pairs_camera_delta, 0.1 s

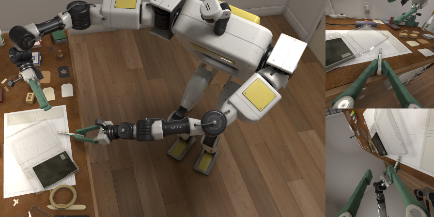R -502 -12 1554, 46 88 -9, -6 13 99, 50. L -373 117 1627, -92 9 38, 19 -75 63, 11. Camera 1386, 9 -63 -77

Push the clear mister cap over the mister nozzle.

R: position x=+0 y=+0 z=+0 rotation rx=+0.1 ry=+0.1 rz=+0.0 | L: position x=+1 y=+1 z=+1 grip=+10
